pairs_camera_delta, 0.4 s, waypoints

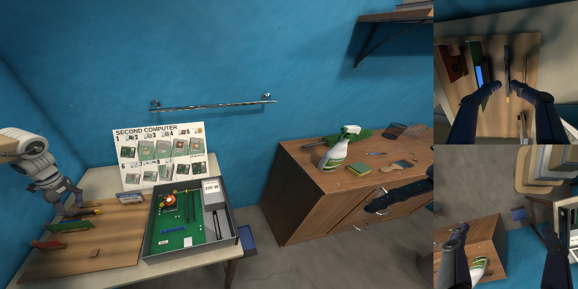R 393 135 290, 0 80 60, -99 -7 9, 126, tips 0 -74 146, 0 74 147. L -546 247 561, 1 83 55, -13 -55 83, 14, tips 0 15 146, 0 -15 147. Base. Camera 1392, 0 -80 -61

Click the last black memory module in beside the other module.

R: position x=+0 y=+0 z=+0 rotation rx=+0.1 ry=+0.0 rz=+0.0 index index_x=+0 index_y=+0 index_z=+0 | L: position x=-1 y=+24 z=+19 rotation rx=+0.2 ry=-0.6 rz=-0.4 grip=-1 thumb thumb_x=+0 thumb_y=-1 thumb_z=+0 index index_x=+0 index_y=+0 index_z=+0 | base forward=+0 left=+0 turn_left=-0.1
